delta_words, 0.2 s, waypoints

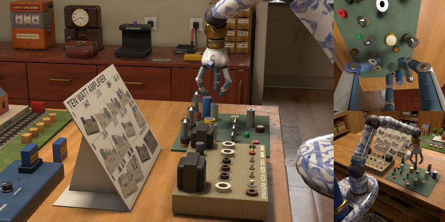R 160 446 1679, 2 100 9, -72 -5 69, 44, tips 0 -30 147, 26 15 147, -26 15 147. Base. Camera 594, 0 30 96, 100 0 0

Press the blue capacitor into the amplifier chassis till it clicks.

R left 4 down 1 away 52 tipnear 1 tipleft 1 open 1i500500500m500500500 B500500500
